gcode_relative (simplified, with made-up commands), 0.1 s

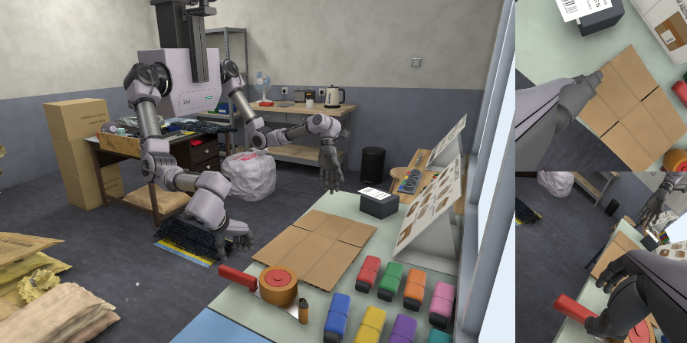R 522 -340 111, 0 1 -100, -7 100 1, 46, tips 15 16 124, 23 78 126, 5 77 125, -14 78 122, -35 78 110. L 578 166 190, 6 -92 -40, -19 -40 90, 30, tips 56 -104 74, 30 -143 97, 5 -153 102, -20 -144 98, -44 -122 85. Base. Camera 1058 -900 646, -57 75 -35, 80 59 -3

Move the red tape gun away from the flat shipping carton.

T1 G91 G1 X0.5 Y0.4 Z0.0 A-0.3 B0.3 C0.5 S46.5
T2 G91 G1 X-0.3 Y0.2 Z-0.7 A0.0 B0.0 C0.6 S29.0
